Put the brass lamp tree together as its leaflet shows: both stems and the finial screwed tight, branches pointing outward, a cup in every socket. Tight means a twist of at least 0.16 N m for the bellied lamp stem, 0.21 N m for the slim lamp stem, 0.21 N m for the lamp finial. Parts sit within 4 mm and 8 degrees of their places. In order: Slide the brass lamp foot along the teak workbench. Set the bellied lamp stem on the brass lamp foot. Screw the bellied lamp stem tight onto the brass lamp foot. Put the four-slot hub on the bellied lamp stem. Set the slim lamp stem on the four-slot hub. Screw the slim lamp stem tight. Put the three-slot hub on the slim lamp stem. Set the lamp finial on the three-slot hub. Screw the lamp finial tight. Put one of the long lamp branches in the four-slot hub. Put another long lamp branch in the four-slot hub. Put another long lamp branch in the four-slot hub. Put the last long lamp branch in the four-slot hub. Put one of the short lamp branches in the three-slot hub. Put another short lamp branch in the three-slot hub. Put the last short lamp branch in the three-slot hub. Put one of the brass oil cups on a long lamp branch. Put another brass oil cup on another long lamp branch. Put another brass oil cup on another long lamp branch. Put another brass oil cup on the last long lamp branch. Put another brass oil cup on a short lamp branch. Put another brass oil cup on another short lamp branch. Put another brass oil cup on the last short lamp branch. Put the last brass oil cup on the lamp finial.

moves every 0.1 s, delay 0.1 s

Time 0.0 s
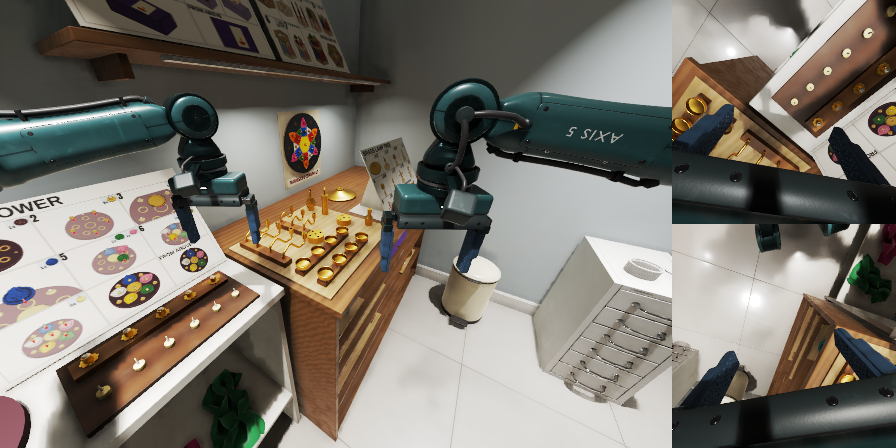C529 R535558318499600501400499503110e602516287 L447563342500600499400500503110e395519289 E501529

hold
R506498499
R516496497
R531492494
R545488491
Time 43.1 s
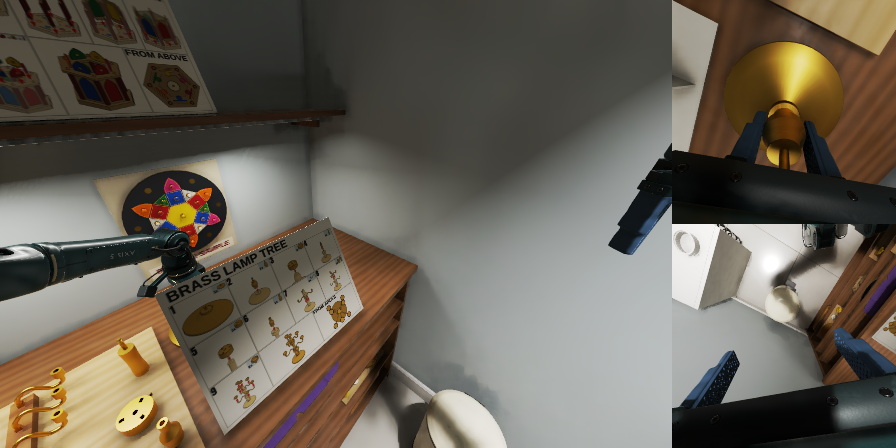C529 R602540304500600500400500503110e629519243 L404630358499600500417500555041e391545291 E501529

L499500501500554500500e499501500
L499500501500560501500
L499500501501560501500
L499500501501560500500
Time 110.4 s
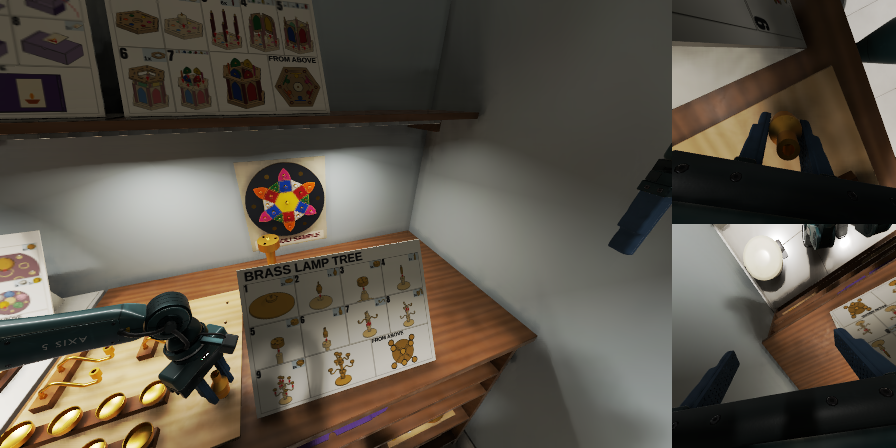C529 R602540304500600500400500503110e629519243 L440632310520598492466499406031e374552269 E501529

L487443517497481504500
L487441518496479504500
Re500500500 L487439519497479504500e501480502
L486439519497479504500e503479505
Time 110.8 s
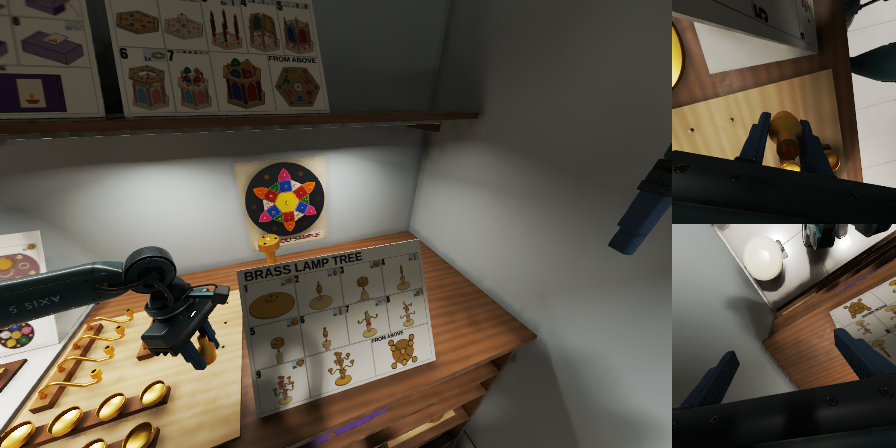C529 R602540304500600500400500503110e629519243 L436612316517598493489495401031e374547268 E501529

L486439519498478505500
L486439519498478505500
L487441519498478504500
L488442520498478504500
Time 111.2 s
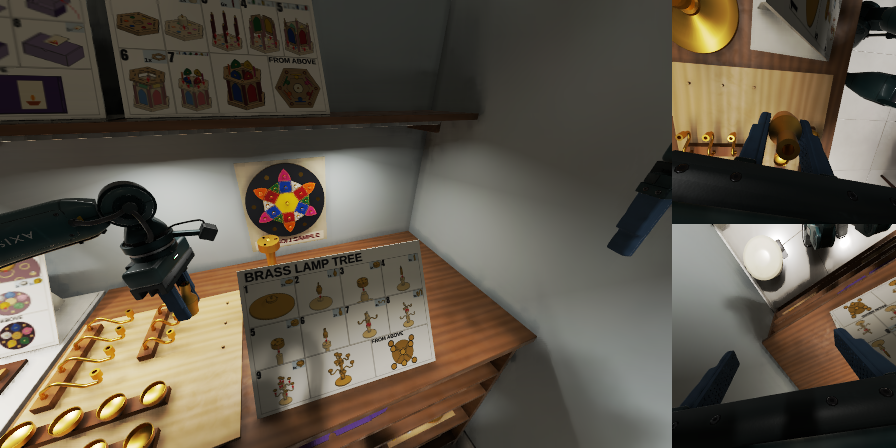C529 R602541304500600500400500503110e630520243 L430587324513599494521492403031e375540270 E501529

L492449520499475505500e513478515
L498461522499471505500e516478517
L506477525499466506500
L514492528499461506500
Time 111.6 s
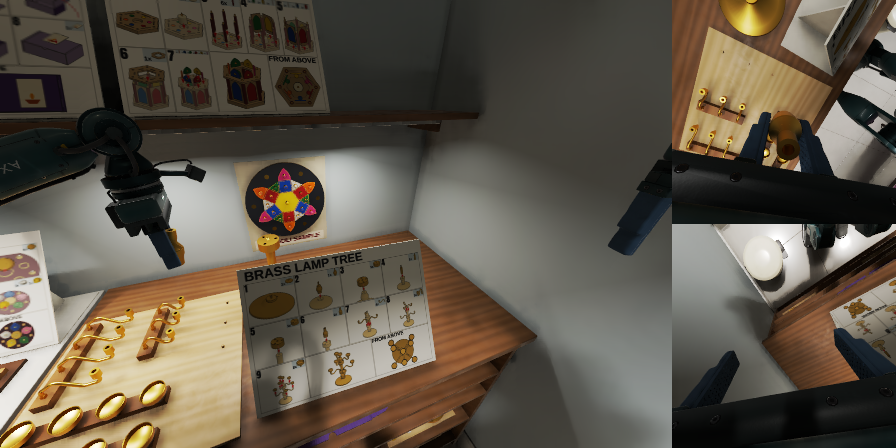C529 R602540304500600500400500503110e629519243 L427566333508600496555492417031e380531277 E501529

L520504529500457507500
L523510529502455507500
L524511530503454506500
L525511530504454506500
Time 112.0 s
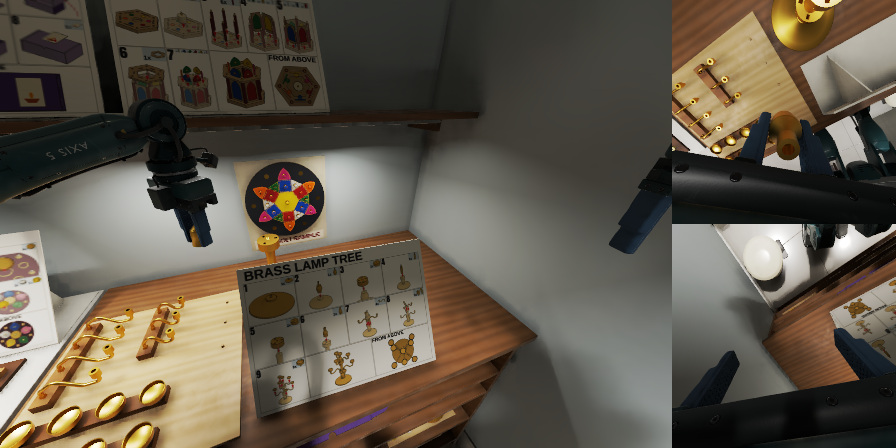C529 R602540304500600500400500503110e629519243 L434565345500600498593500463031e390526287 E501529

L525511530505454506500e533493523
L524511530506454505500e534494522
L524511530507454505500e537496521
L524512530508454505500
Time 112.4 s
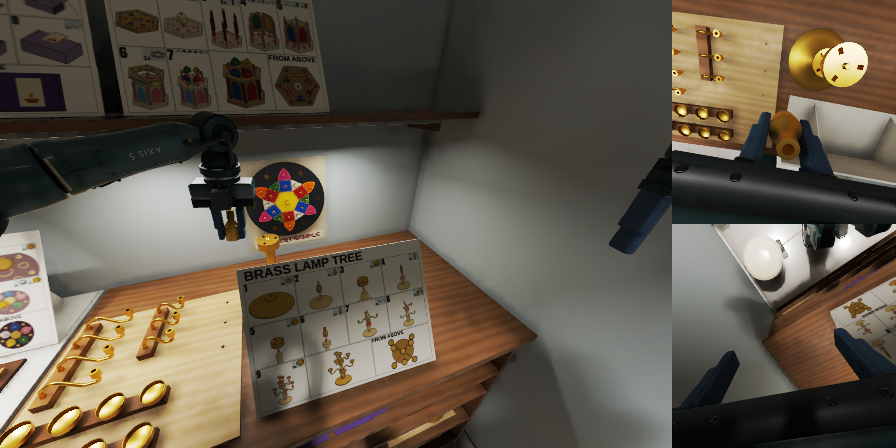C529 R602540304500600500400500503110e629519243 L444570358491600501595508529031e404524297 E501529

L525511530509455504500
L525511530510454503500
L522510526509459503500
L517507520508469503500
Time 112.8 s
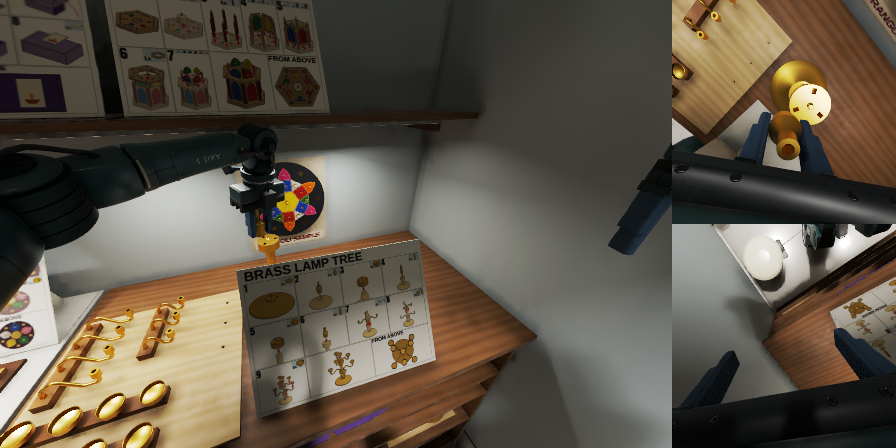C529 R602540304500600500400500503110e629519243 L455576370483598504557506582031e422525305 E501529

L510504513506481502500
L504501506503491501500
hold
hold
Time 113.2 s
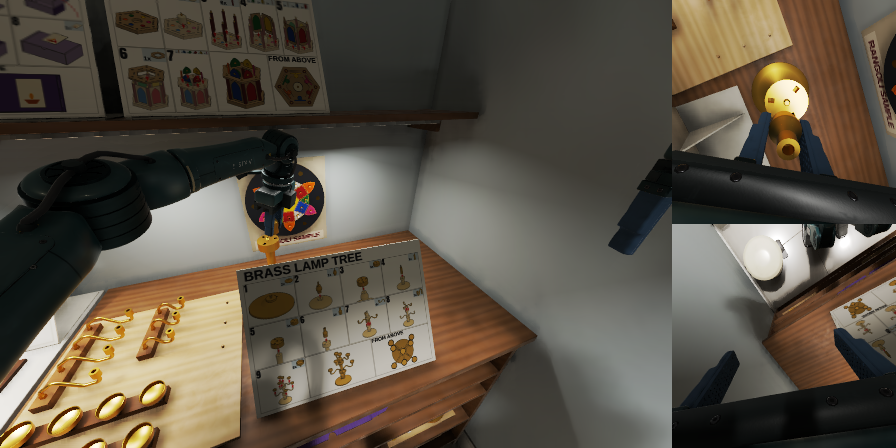C529 R602540304500600500400500503110e629519243 L460578376478597506527500596031e433527308 E501529

hold
L496500501
L492501502
L489502503
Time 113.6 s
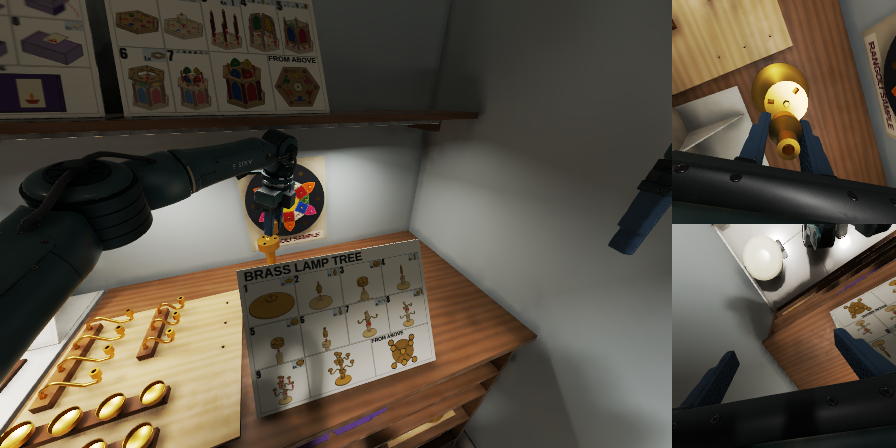C529 R602540304500600500400500503110e629519243 L458578376478597506528500596031e432527308 E501529

L490503503
L492504502
L495504501
L498503501
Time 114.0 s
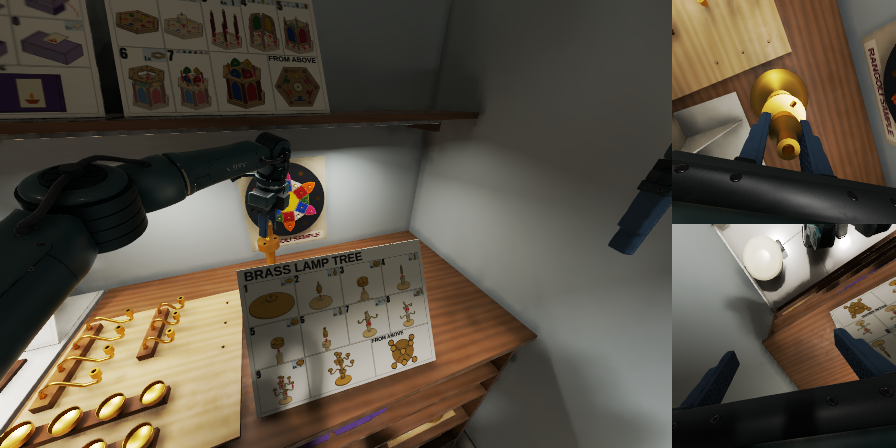C529 R602540304500600500400500503110e629519243 L455580377478597506528501596031e431528308 E501529

L500504500
L500504500
L500505500
L500505500
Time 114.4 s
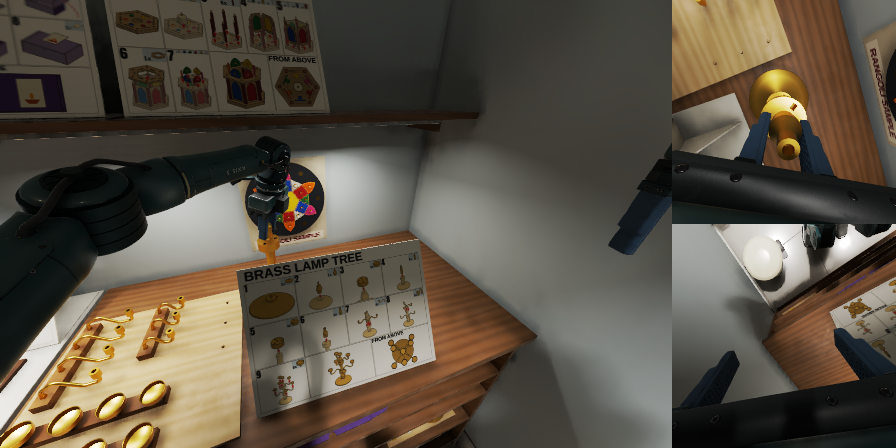C529 R602540304500600500400500503110e629519243 L455582378478597506528500596031e431529308 E501529

L500505500
L500503500
hold
L500500500
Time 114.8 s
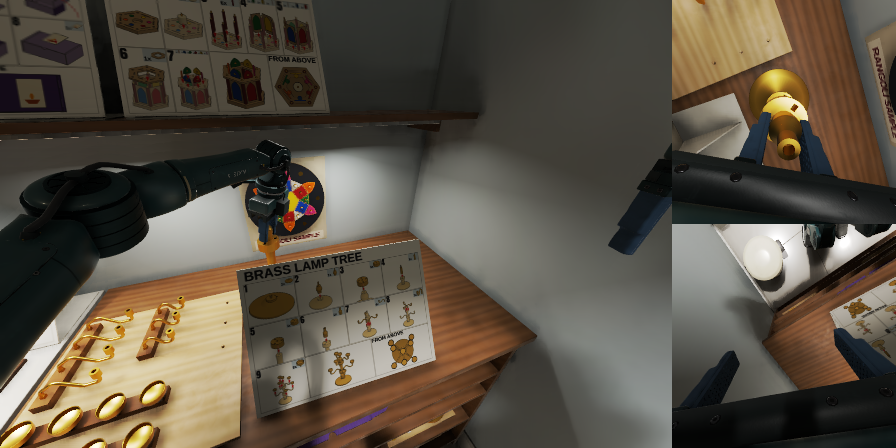C529 R602540304500600500400500503110e629519243 L455584378478597506528501596031e431530309 E501529

hold
L500501500500500500511
hold
hold
hold
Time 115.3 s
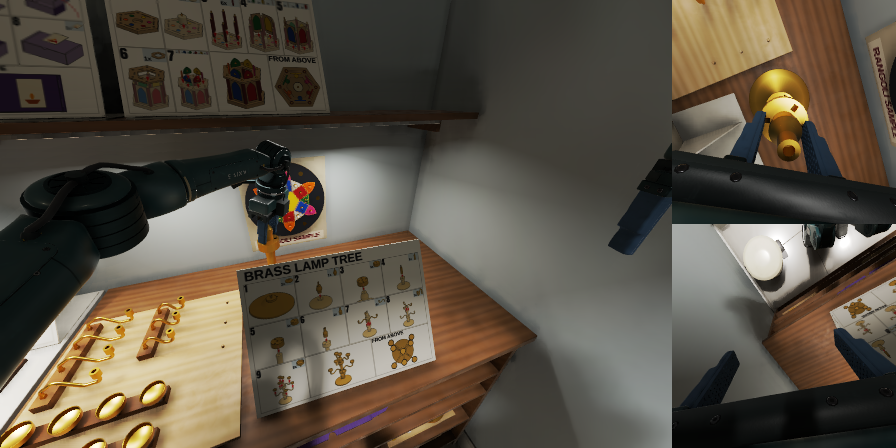C529 R602540304500600500400500503110e629519243 L455584378478597506528501596042e431530308 E501529

L500500500501499500500
L500500500501496498500
L500500500501492496500
L500500500501486493500
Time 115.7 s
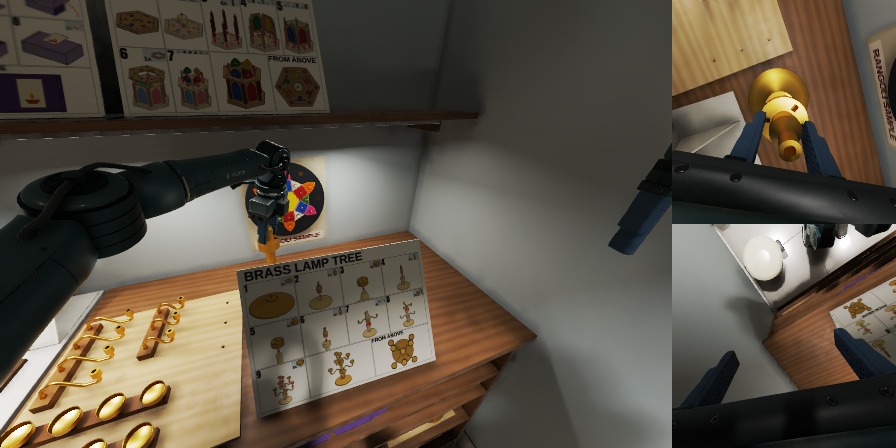C529 R602540304500600500400500503110e629519243 L455584378479598506524499597042e430530308 E501529

L500500500501481491500
L500500500500479489500
L500500501500478489500
L500500500499476491500
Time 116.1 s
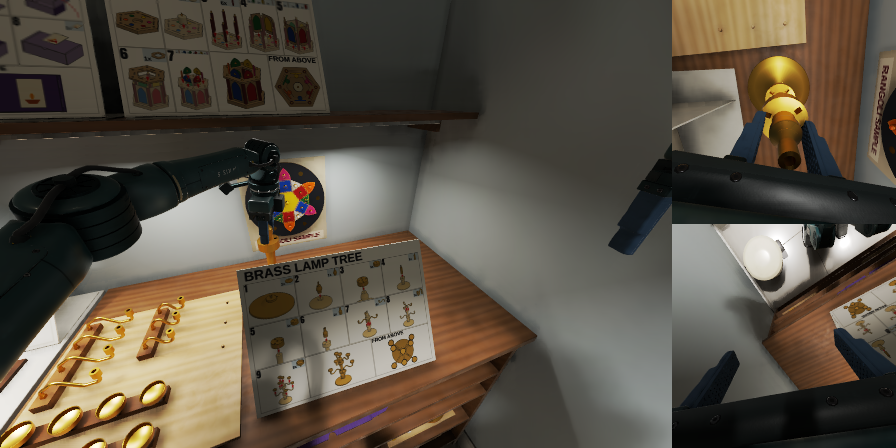C529 R602540304500600500400500503110e629519243 L455584378491600502497497600042e428531308 E501529

L501500500499472492500
L500501500500463495500
L500501500500456498500
L500500500499459499500
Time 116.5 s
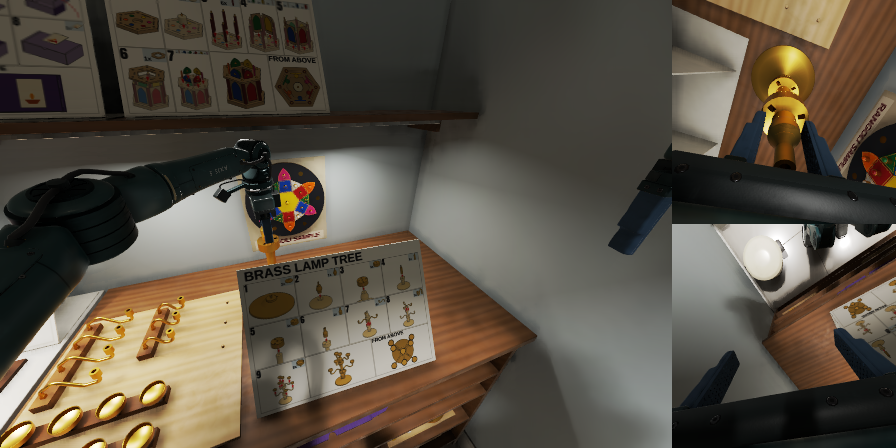C529 R602540304500600500400500503110e629519243 L455584378500600500451499587042e426532308 E501529

L500499500500469499460
L500500500500483500460
L500500500500494500461
L500500500
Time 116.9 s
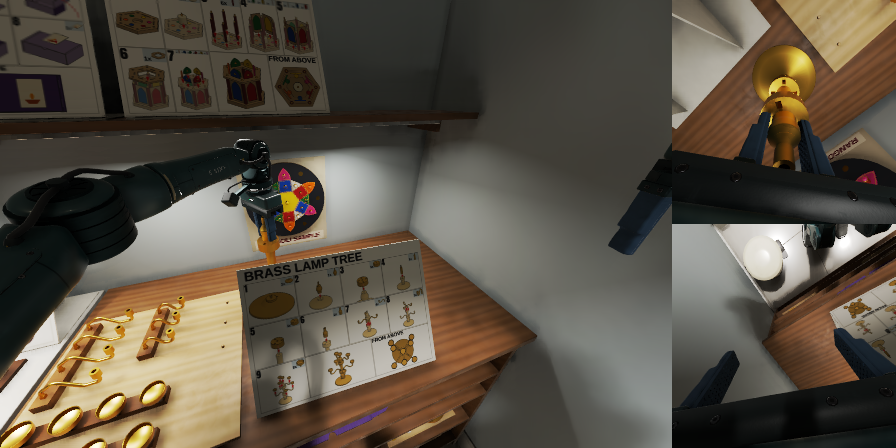C529 R602540304500600500400500503110e629519243 L455584378500600500423500563031e426532308 E501529

hold
hold
L500500500500523500500
L500500500500546500500
L500500500500556501500
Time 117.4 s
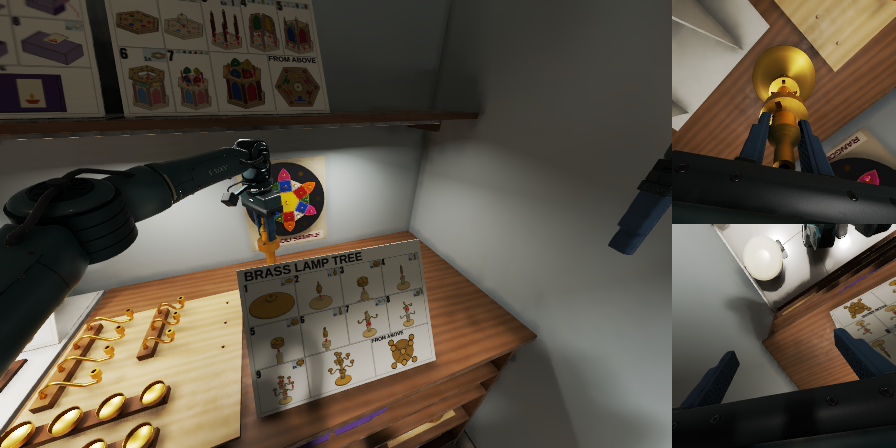C529 R602540304500600500400500503110e629519243 L455584378500600500430500572031e426532308 E501529

L500500500500557501500
L500500500501557501500
L500500500501557501500
L500500500501557501500
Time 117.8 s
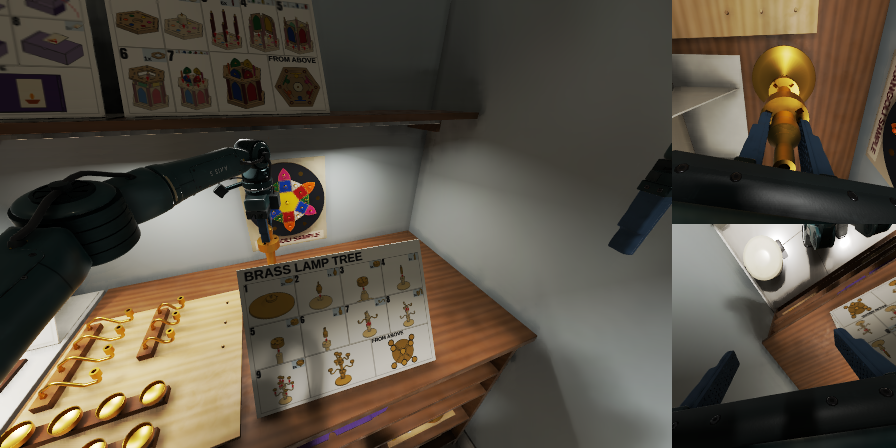C529 R602540304500600500400500503110e629519243 L455584377500600500515500599031e426533308 E501529

L500500501501557500500
L500500501501557500500
L500500500501557500500
L500500501501557500500
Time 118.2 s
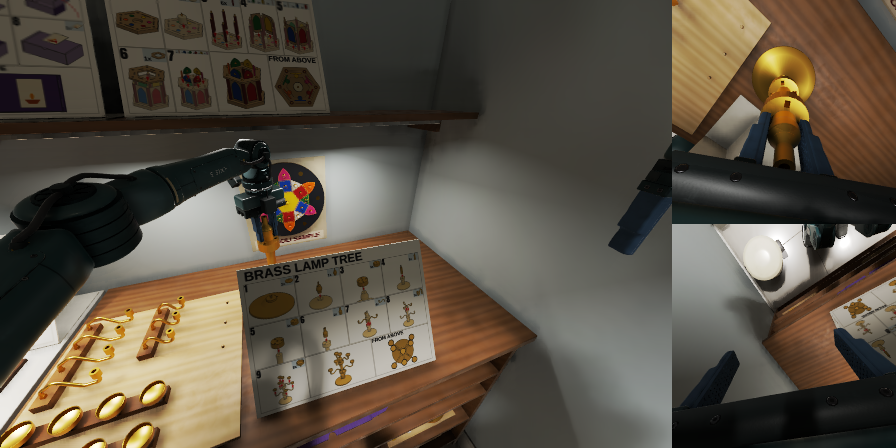C529 R602540304500600500400500503110e629519243 L455584377500600500582500557031e426534308 E501529

L500500501501557500500
L500500501501557500500
L500500501501557500500
L500500500501557500500
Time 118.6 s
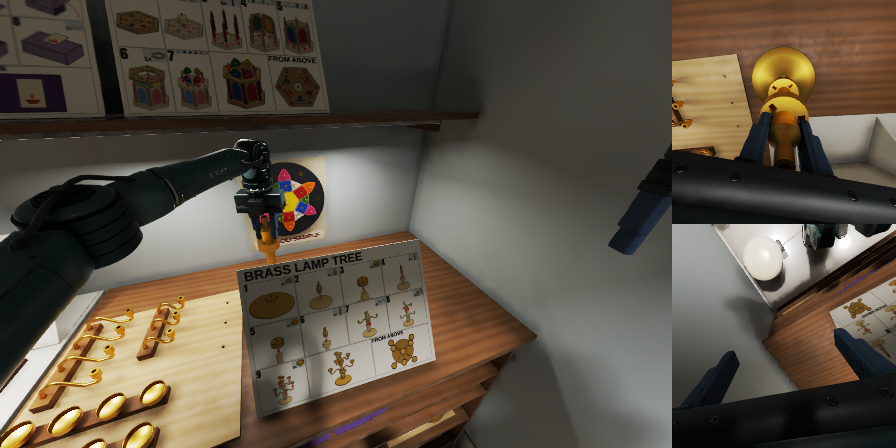C529 R602540304500600500400500503110e629519243 L455584378500600500599500488031e426535308 E501529

L500500500501557500500
L500500501501558501500
L500500501500557501500
L500500501501557501500
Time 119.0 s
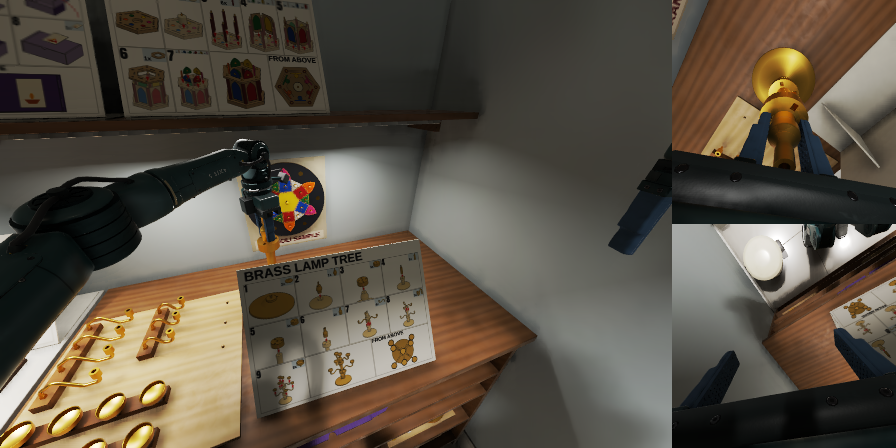C529 R602540304500600500400500503110e629519243 L455584377501600500550499414031e426535308 E501529

L500500500501557501500
L500500500501557501500
L500500500501557501500
L500500501501557500500
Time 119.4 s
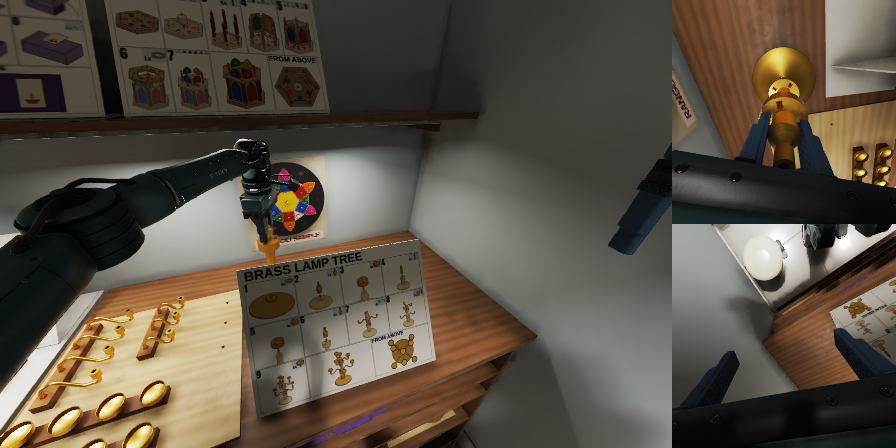C529 R602540304500600500400500503110e629519243 L455584377500600499481499402031e426536308 E501529

L500500501501557500500
L501500500501557500500
L500500500501557500500
L500500500501558500500
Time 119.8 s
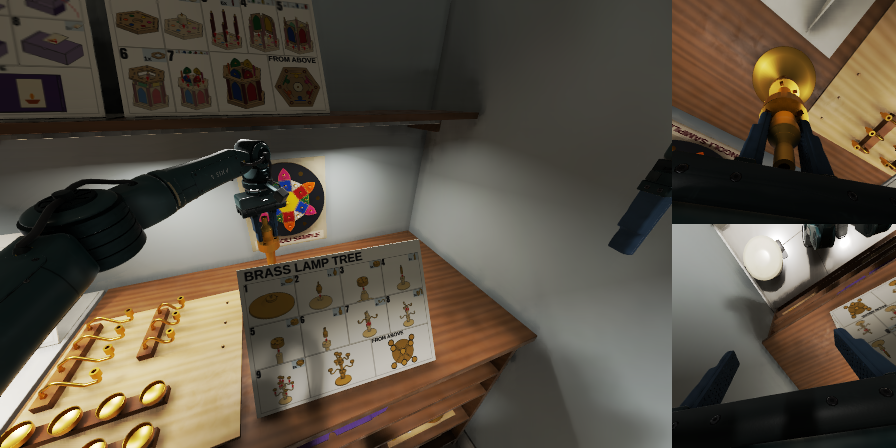C529 R602540304500600500400500503110e629519243 L455584377500600499415499447031e426536309 E501529

L500500500501553500500
L500500500500534500500
L500500500500514500500
hold
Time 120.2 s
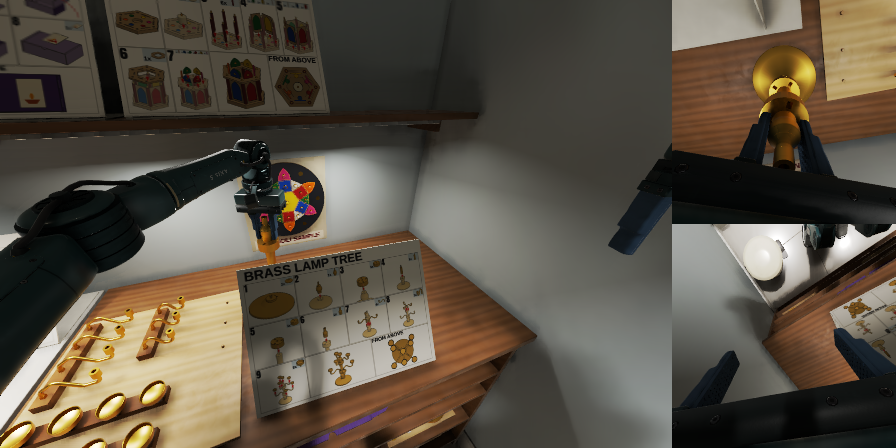C529 R602540304500600500400500503110e629519243 L455585378500600500401500514031e426536309 E501529

hold
L500500500500499500510
hold
hold
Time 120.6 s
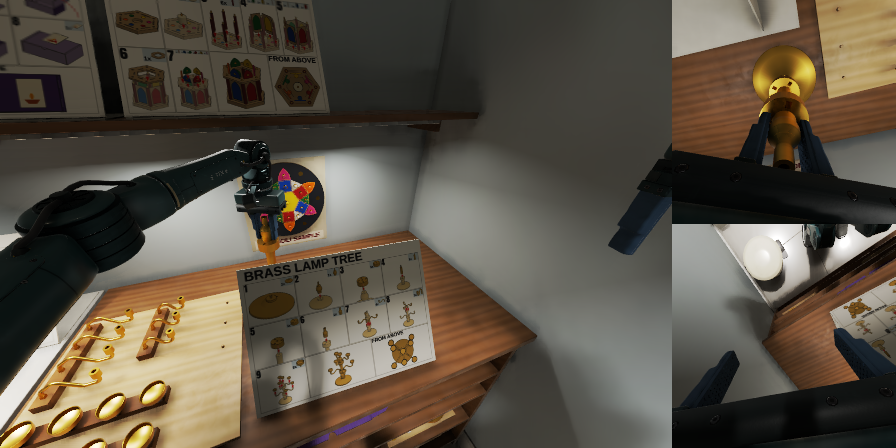C529 R602540304500600500400500503110e629519243 L455585378500600500401500516035e426536309 E501529

hold
L500500500500496500500
L500500500500476500500
L500500500500454499500e499495499
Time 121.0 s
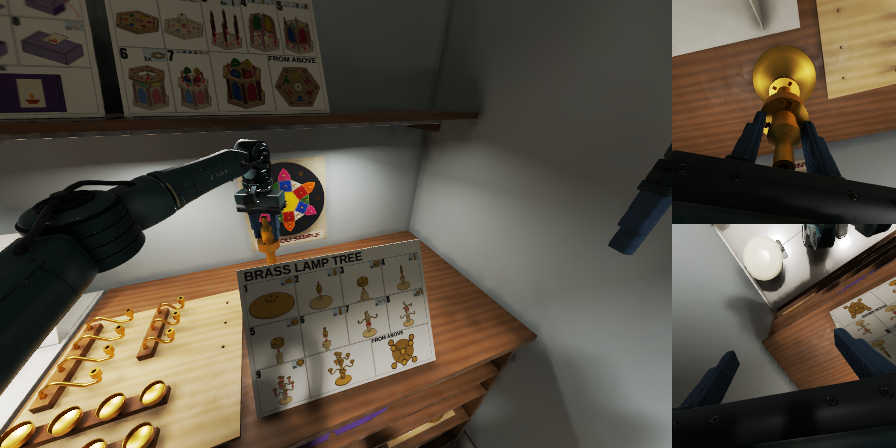C529 R602540304500600500400500503110e629519243 L455585378500600500401500514041e426536309 E501529

L501500500500442499500
L500500500500440500500
L500500500500440500500
L500500500500439499500
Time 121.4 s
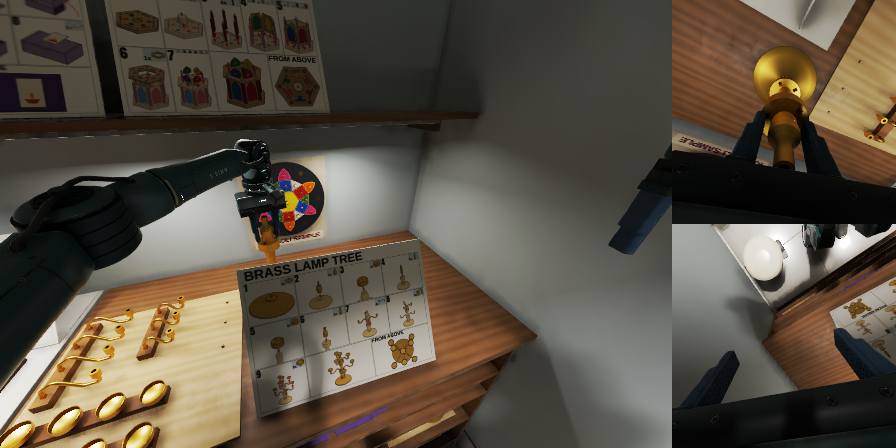C529 R602540304500600500400500503110e629519243 L455584378500600500418500443041e426535308 E501529

L500500500500439499500
L500500500500440499500
L500500500500439499500
L500500500500439499500
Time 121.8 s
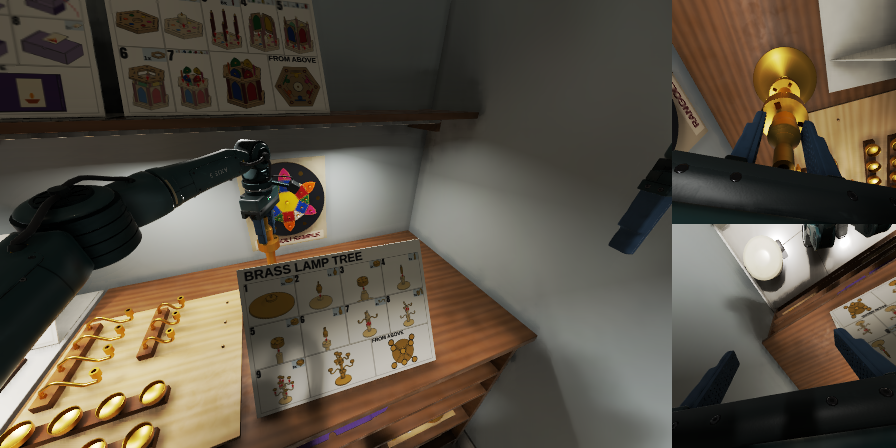C529 R602540304500600500400500503110e629519243 L455584378500600500490500400041e426535308 E501529

L500500500499439500500
L500500500499440500500
L500500500500439500500
L499500500500439499500
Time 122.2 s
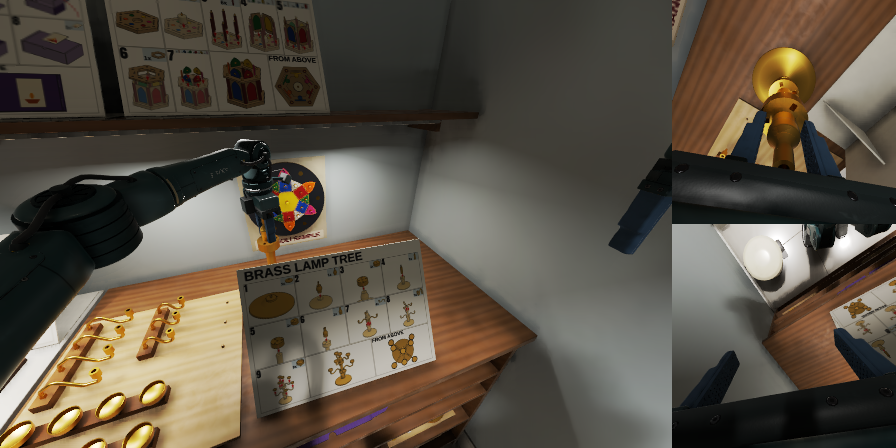C529 R602540304500600500400500503110e629519243 L455584378500600500578500437041e426534308 E501529

L500500500500439499500
L500500500500440500500
L501500500500440500500
L500500500500440499500
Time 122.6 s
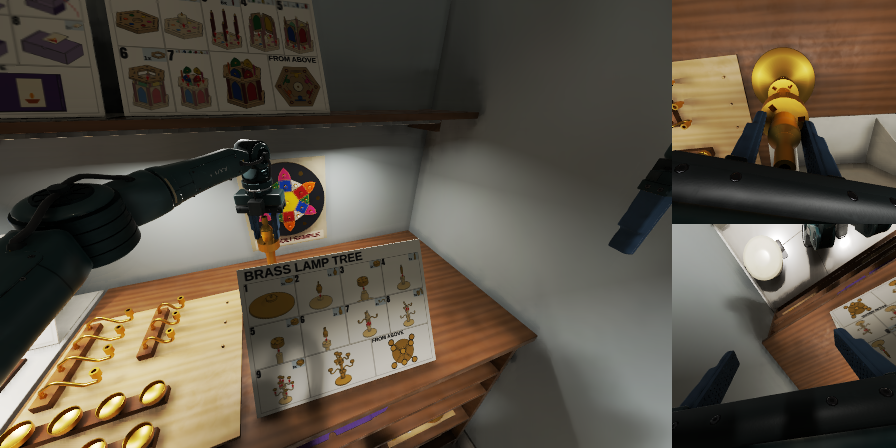C529 R602540304500600500400500503110e629519243 L455584378500600500600500510041e426534308 E501529

L500500500500440499500
L500500500499439499500
L500500500499439499500
L500500500499439500500
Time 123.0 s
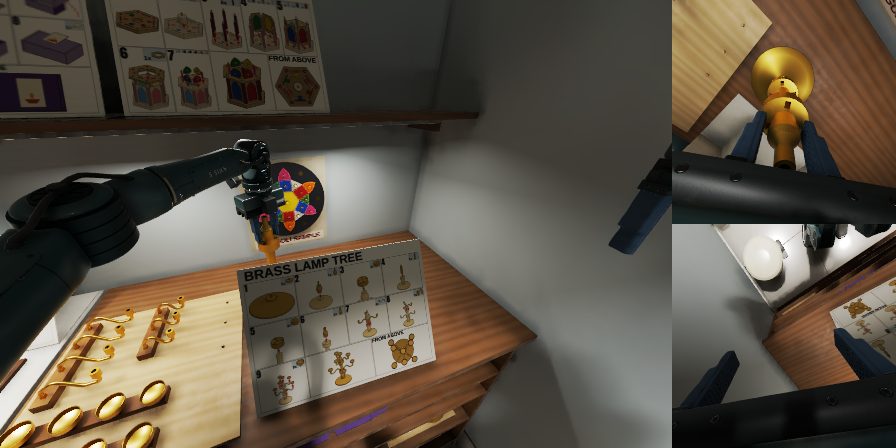C529 R602540304500600500400500503110e629519243 L455584378500600500557500582041e426534308 E501529

L500500500500440500500
L500500500500440500500
L499500500500439499500
L500500500500444499500
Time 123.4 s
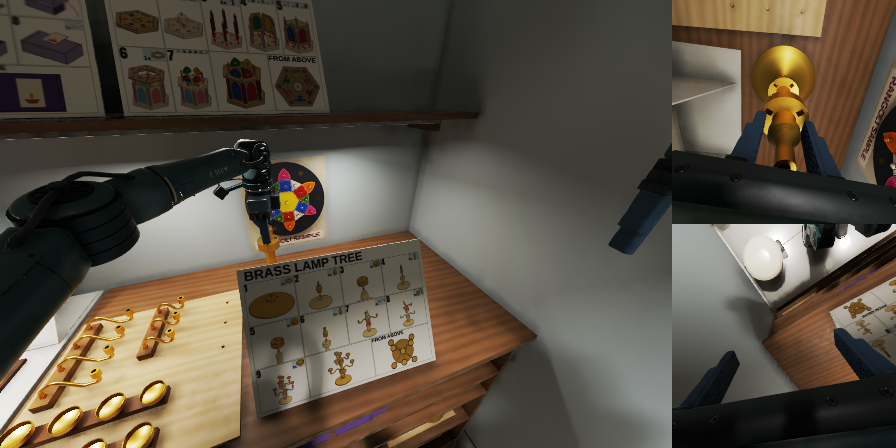C529 R602540304500600500400500503110e629519243 L455585378500600500463500593041e426533308 E501529

L500500500500464500500e501495500
L501499500499486500460
L500499500500498500500
hold
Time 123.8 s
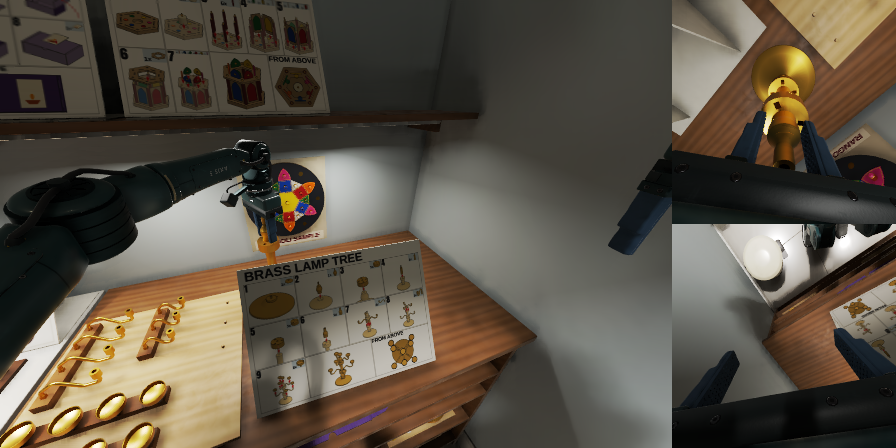C529 R602541304500600500400500503110e629519243 L455585378500600500427500569037e426532308 E501529

L499501500500500500500
L500501500500504500500
L500501499500524500500
L500501500500547500500
